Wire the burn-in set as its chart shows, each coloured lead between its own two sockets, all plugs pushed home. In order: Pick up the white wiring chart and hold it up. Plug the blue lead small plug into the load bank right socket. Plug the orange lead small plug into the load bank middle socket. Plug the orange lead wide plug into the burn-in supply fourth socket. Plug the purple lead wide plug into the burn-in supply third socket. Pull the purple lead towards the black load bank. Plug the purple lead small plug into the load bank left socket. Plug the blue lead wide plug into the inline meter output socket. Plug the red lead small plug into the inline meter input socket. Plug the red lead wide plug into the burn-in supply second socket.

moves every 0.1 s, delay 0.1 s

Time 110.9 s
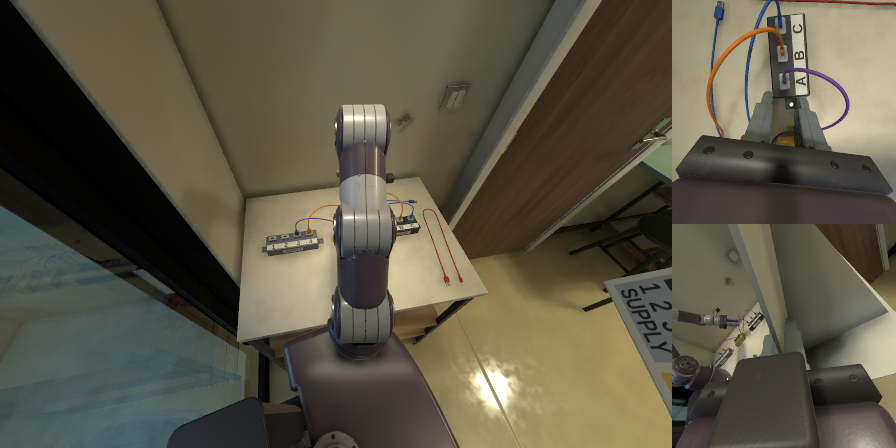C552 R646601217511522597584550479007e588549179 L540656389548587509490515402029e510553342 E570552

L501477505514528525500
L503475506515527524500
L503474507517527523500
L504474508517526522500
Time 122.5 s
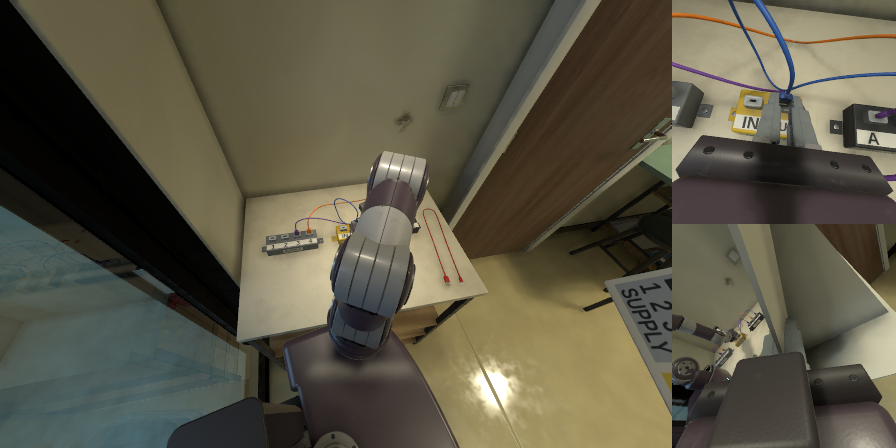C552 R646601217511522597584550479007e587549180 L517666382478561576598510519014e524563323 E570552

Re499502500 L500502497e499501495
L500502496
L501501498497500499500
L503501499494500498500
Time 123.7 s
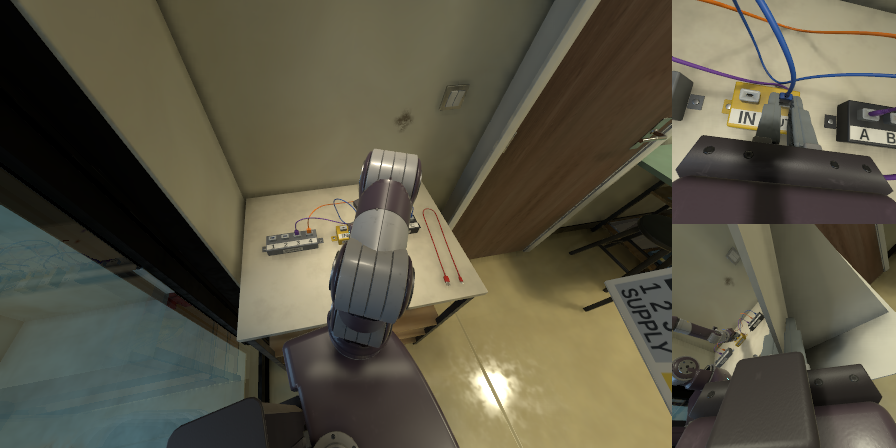C552 R646601217511522597584550479007e587549180 L518667382486569571598501518014e520561322 E570552

hold
L498505501
L498508501
L498510501
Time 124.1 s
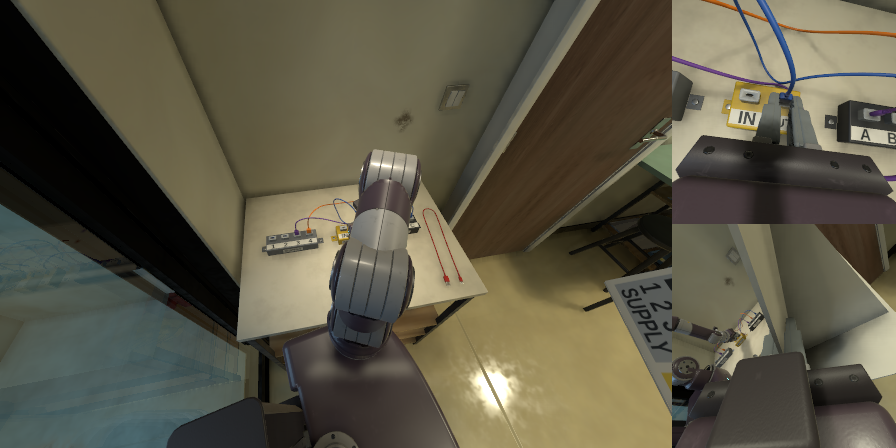C552 R646601217511522597584550479007e587549180 L518667382486569571598500518014e520561322 E570552

L499511501
L499512501
L498510501498500499500
hold
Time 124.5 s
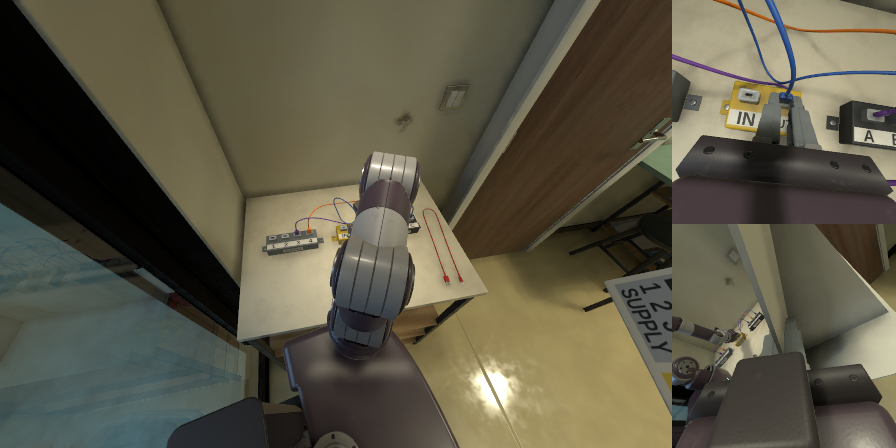C552 R646601217511522597584550480007e587549180 L518669383486568572598500519014e521563324 E570552

hold
L499509500
hold
L499508500
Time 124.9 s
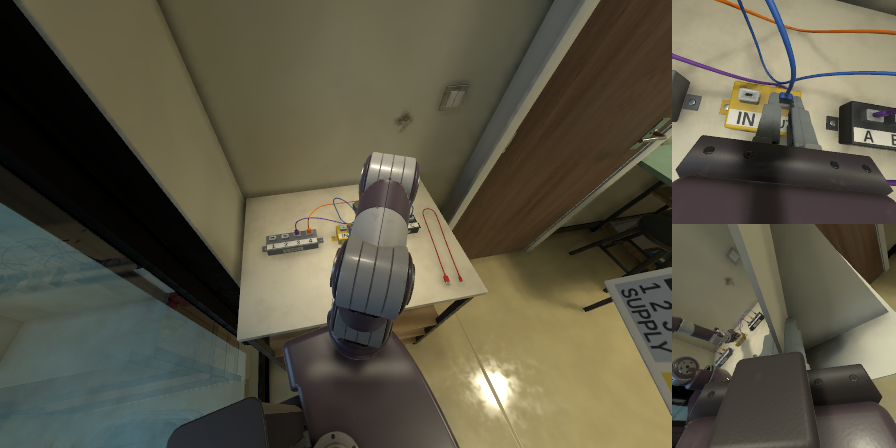C552 R646601217511522597584550480007e587549181 L518669383486568572598500519014e521563324 E570552

L499504500498500500500
L498500499499500500510
R499498501 L498499499500500500504
hold
hold
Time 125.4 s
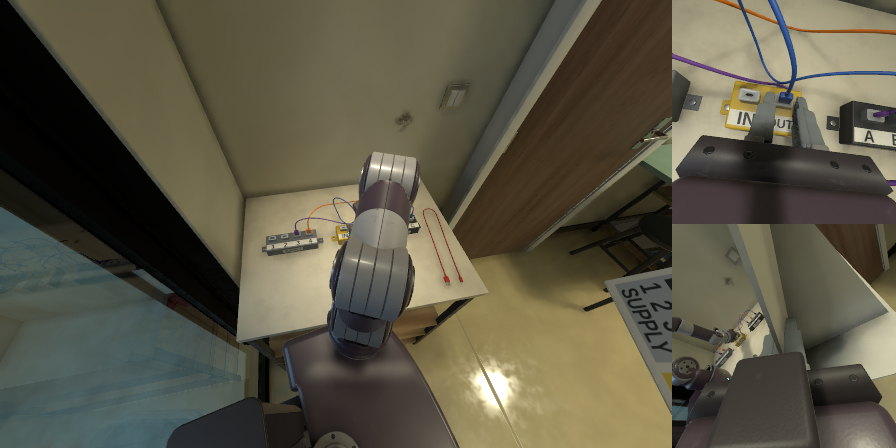C552 R646600217511522597584550479007e587549179 L517668382486568572598500519018e520563322 E570552

L500498499
L501493494
L501487489499501499510
Re501502499 L504480484497501497500e498477484
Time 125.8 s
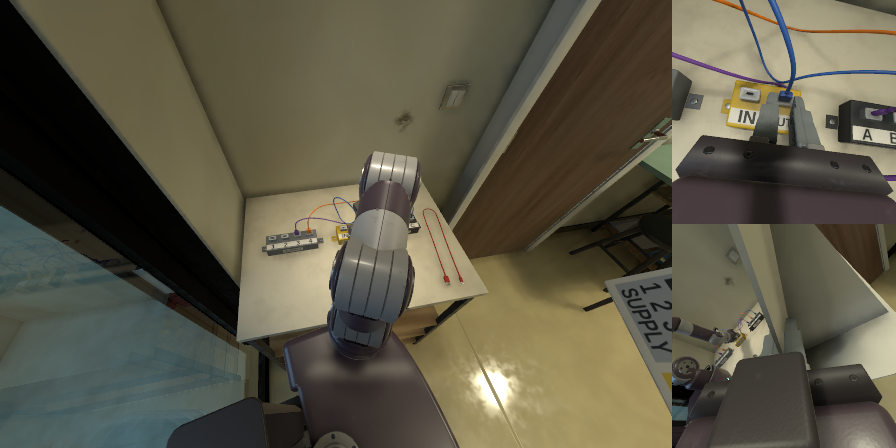C552 R646600217511522597584550479007e587549180 L518667381486568572598500519018e521561321 E570552

L508475480494500495500
L515471481490501491500
L522470483486503488495
L529472484484503486500
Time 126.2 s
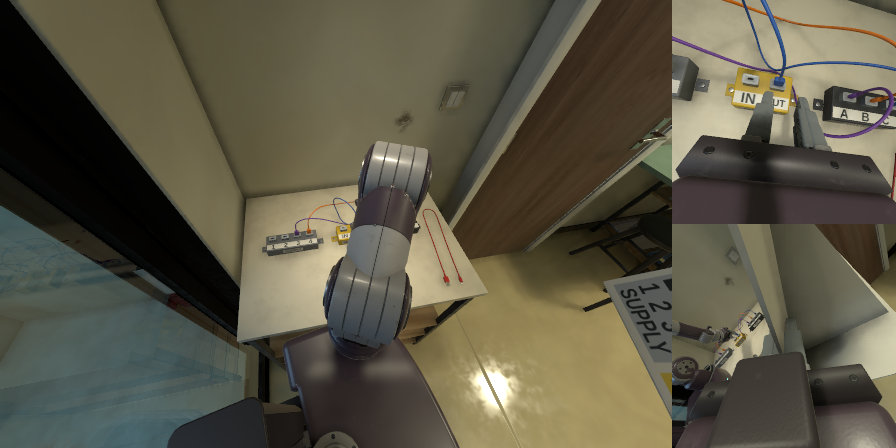C552 R646601217511522597584550479007e587549180 L522657373493575566598493517028e519550310 E570552

L535478484483504486500
L541486483483505486500
L546493482482506486500
L549497481482507486500
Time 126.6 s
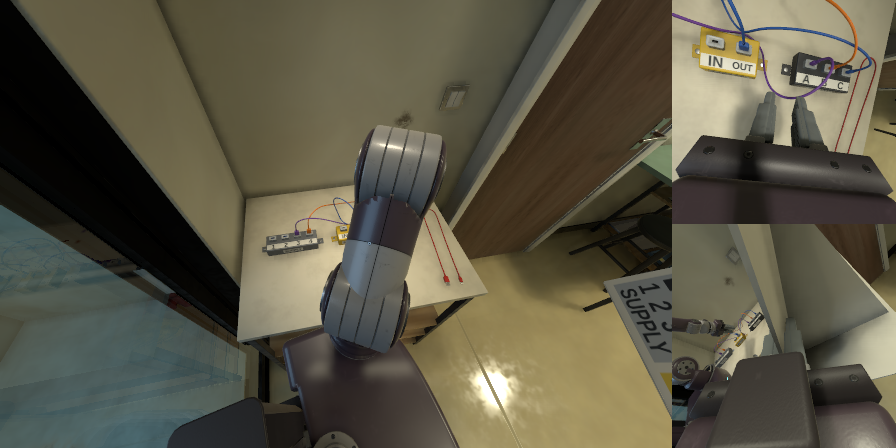C552 R646601217511522597584550479007e587549180 L538648366513588546596477515023e517540302 E570552

Re501502499 L550498480482507486500e509502511
L550498479482508487500
L550498480482509488500
L548498479482510490500
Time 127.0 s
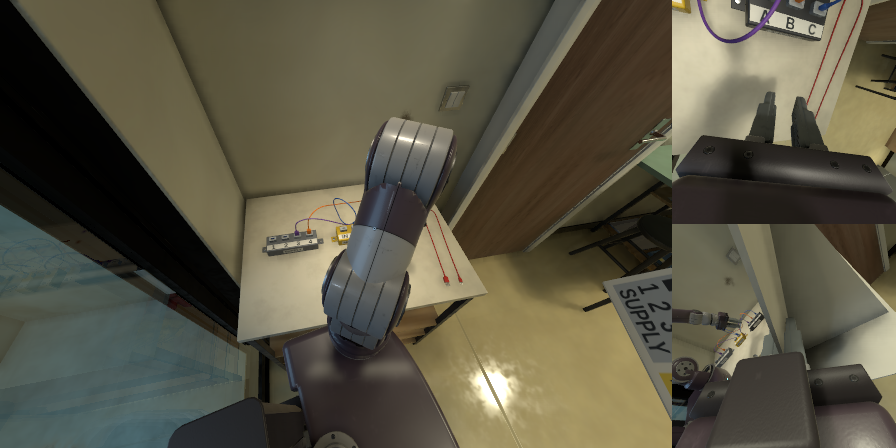C552 R646602217511522597584550480007e587550180 L560648357534592519592463513023e521541307 E570552

L547498479481510493500
L546498479481511497500
L545499479481511500500
L540504481481510504500
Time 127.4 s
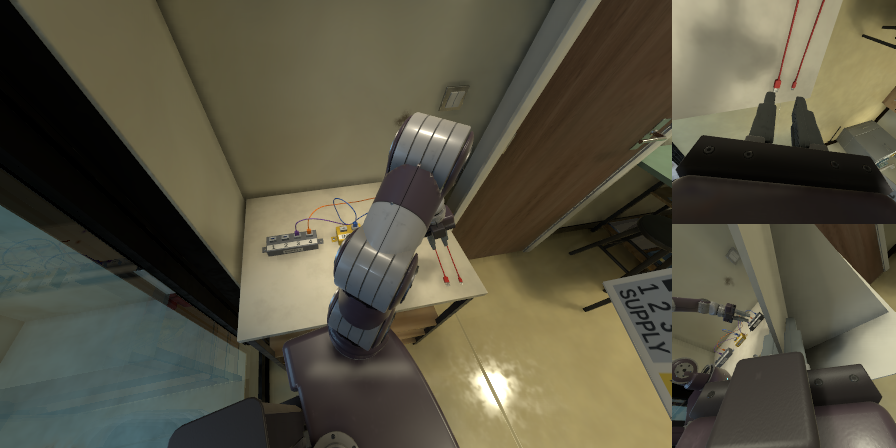C552 R646601217511522597584550479007e587550180 L581647347542590488591459511023e531544316 E570552

L534509483482509509500
L526519485484507513500
L519527488485505515500
L515531490487503515500
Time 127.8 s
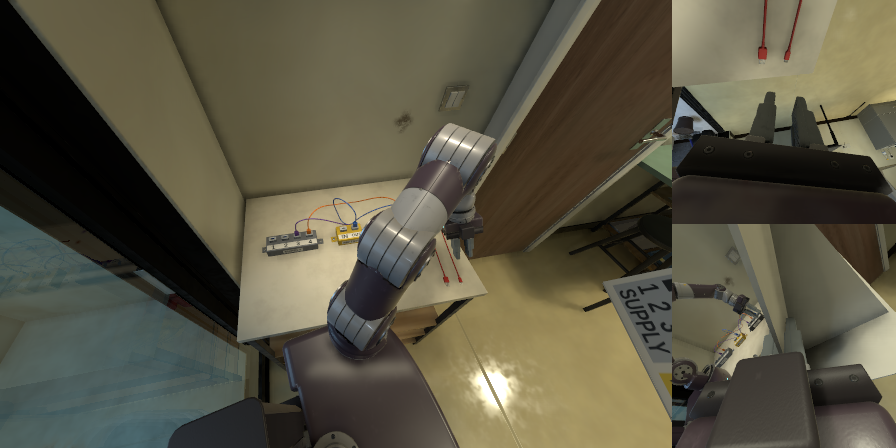C552 R646602217511522597584550479007e587550180 L596652339526587459596475507023e547555326 E570552

L513532491489502514500
L510528493492501511500
L507521495495500507500
L503511497497500503500
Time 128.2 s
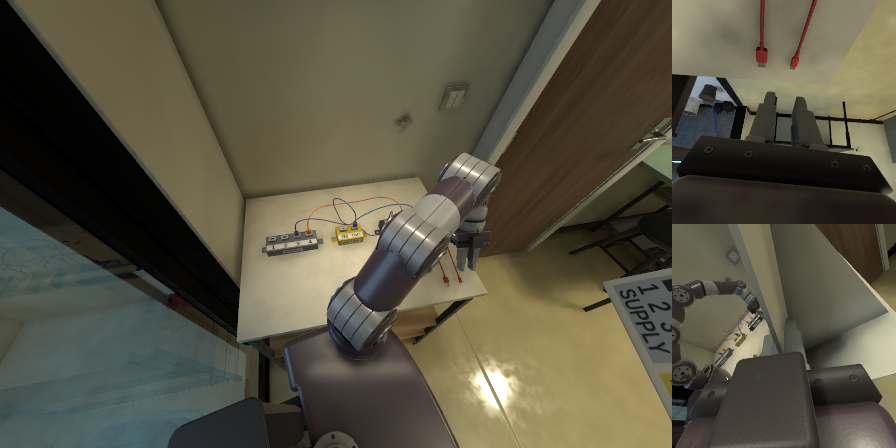C552 R646602216511522597584550479007e586550179 L602666335505582443600497506023e560574333 E570552

hold
hold
L499499499
hold
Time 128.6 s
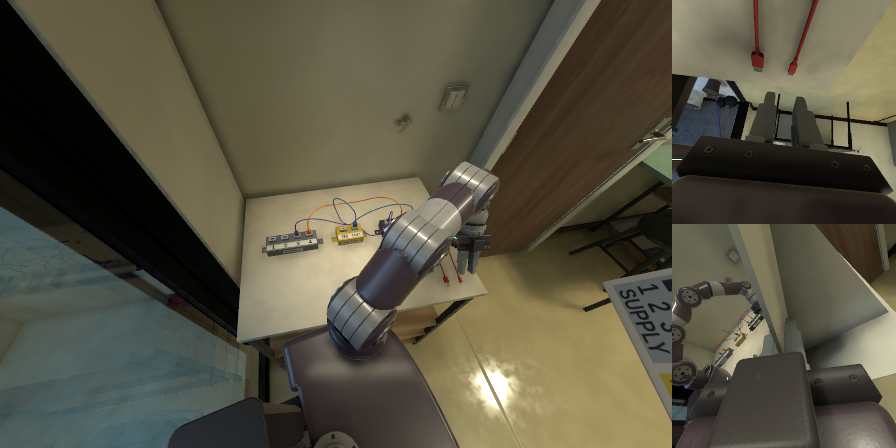C552 R646601216511522597584550479007e586550180 L604669335503581441600500505023e563578334 E570552

hold
L500508500495500500500
L501517499489501499500
L502520499486501499500
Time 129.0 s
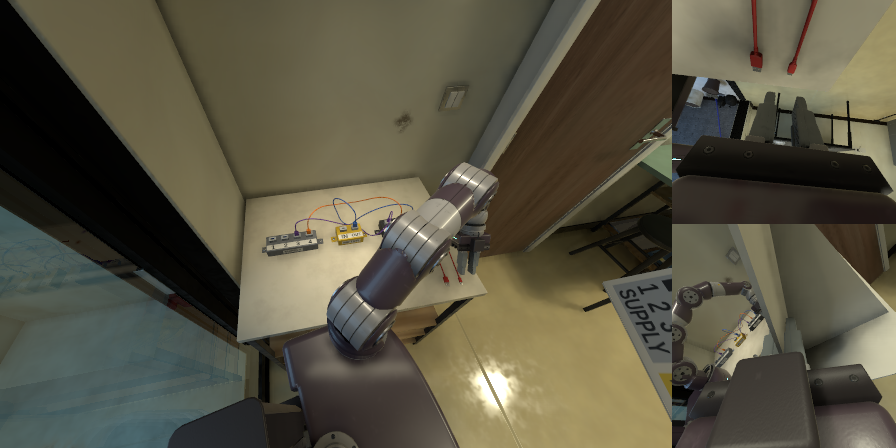C552 R646602217511522597584550479007e587550180 L604670335503579438600501505023e563580335 E570552

L502518499487501499500
L501515499491500499500
L499511498495500499500
L499507498
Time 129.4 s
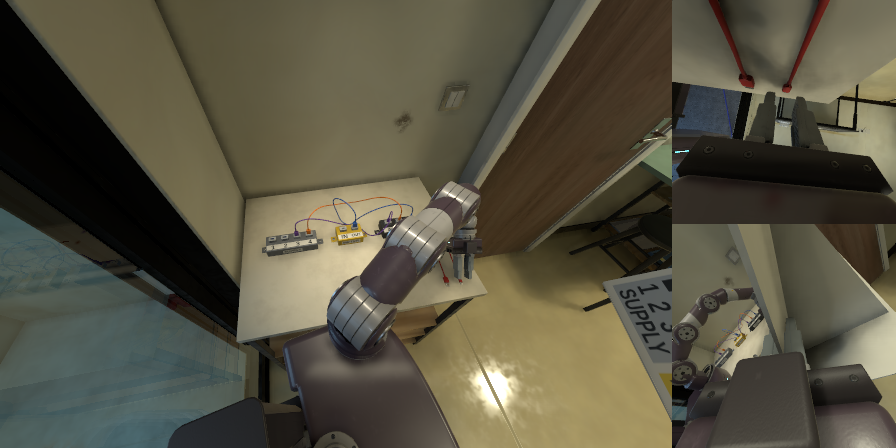C552 R646602216511522597584550479007e586550179 L605678334502566425600501504023e565597340 E570552

L499505499
hold
hold
L499500499
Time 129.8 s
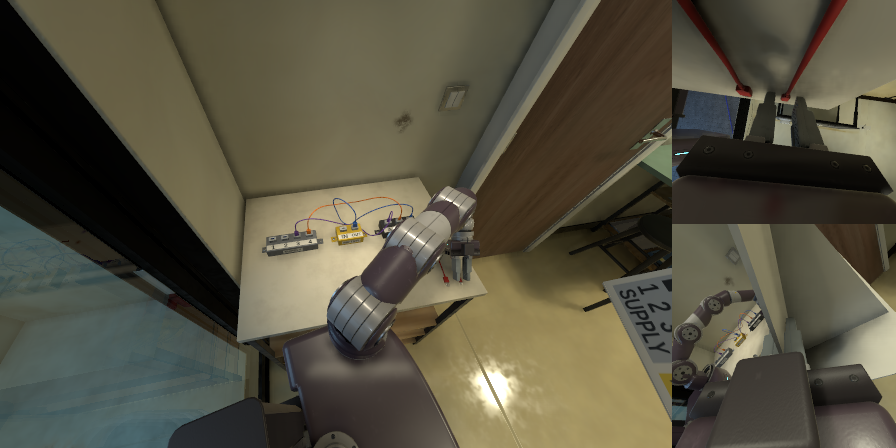C552 R646602217511522597584550479007e587550180 L605681334503565424600500503023e565600341 E570552

L499500498500500500477
hold
hold
hold
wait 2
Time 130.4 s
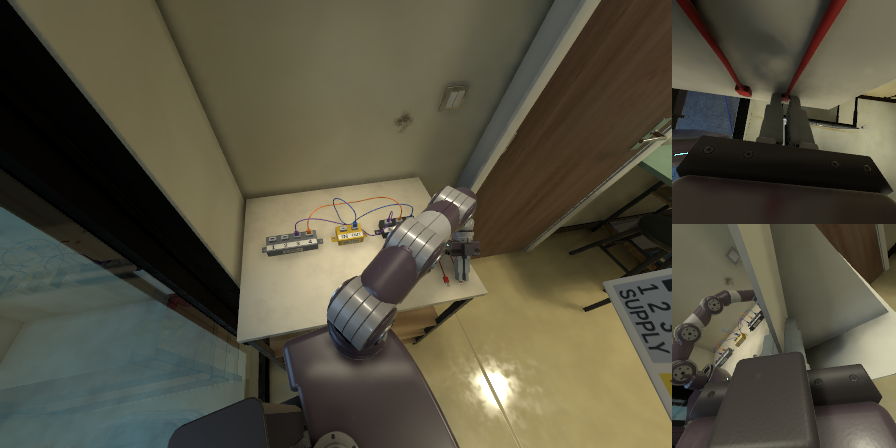C552 R646602216511522597584550479007e587550180 L605681334503565424600500504010e565600341 E570552

L496491500501499500500
L493482502502498500500
L490473504505498498500
L488467505508497497500
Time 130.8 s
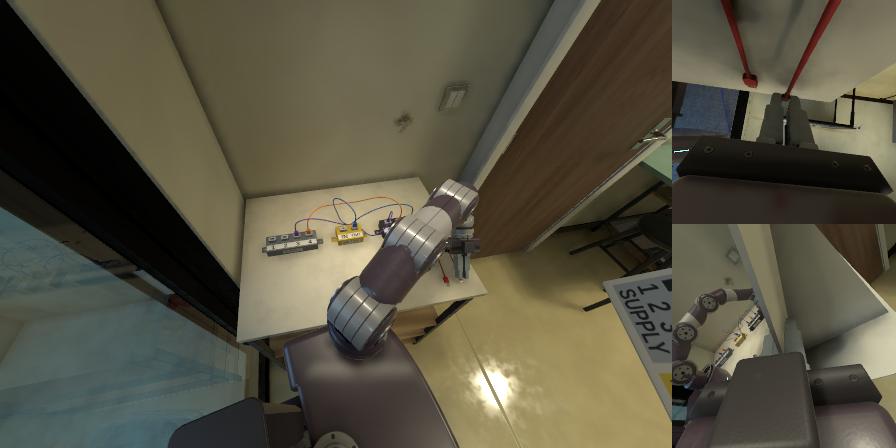C552 R646602216511522597584550479007e586550179 L603676334505567426600499506010e564595340 E570552

L489465506513497495500
L489465507517498493500
L486466509519499492500
L483470510520499492500
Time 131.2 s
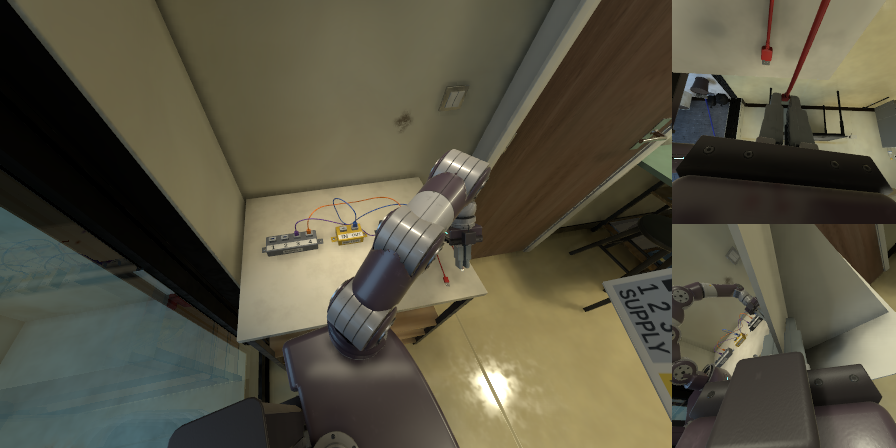C552 R646602216511522597584550479007e587550180 L599661338515580442599488509010e556572335 E570552

L476477513520497493500
L469485516519495495500
L462492519518494498500
L456497520518493500500
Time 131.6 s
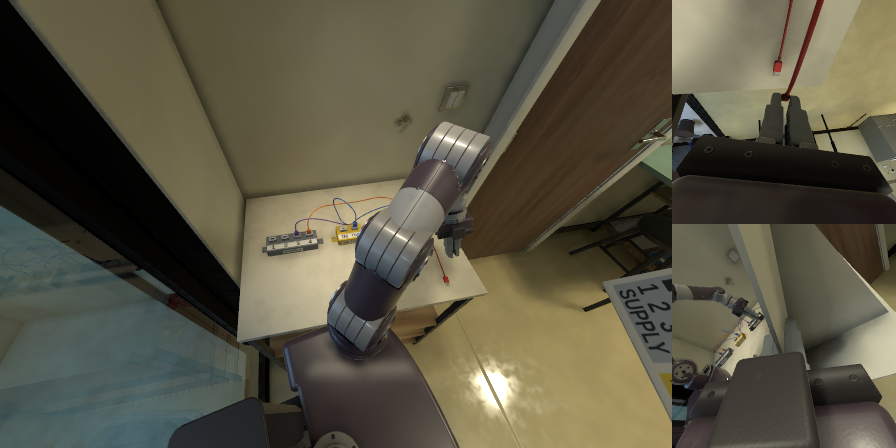C552 R646602217511522597584550479007e587550180 L587653344527591469596475510010e543553325 E570552

L454500521518492500500
L454500521519493501500
L453499521519493503500
L453499522519492504500
